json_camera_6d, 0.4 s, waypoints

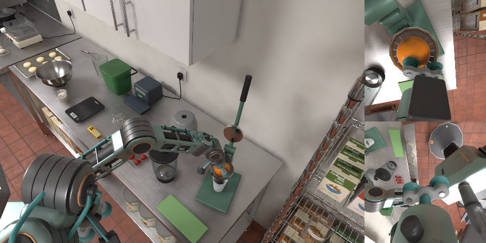R -165 189 483, -4 58 82, -49 70 -52, 40. L 181 216 1137, 33 57 75, 35 67 -66, 40. Camera 1181, 0 -70 -71
{"right": {"position": [-0.165, 0.189, 0.483], "rotation": [0.870, 0.424, -0.252, -0.491, 0.699, -0.519], "gripper": 0.040}, "left": {"position": [0.181, 0.216, 1.137], "rotation": [0.877, -0.480, -0.019, 0.350, 0.665, -0.660], "gripper": 0.040}}

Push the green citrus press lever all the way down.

{"right": {"position": [-0.165, 0.189, 0.483], "rotation": [0.870, 0.424, -0.252, -0.491, 0.699, -0.520], "gripper": 0.040}, "left": {"position": [0.182, 0.166, 1.100], "rotation": [0.816, -0.567, -0.115, 0.356, 0.648, -0.673], "gripper": 0.040}}
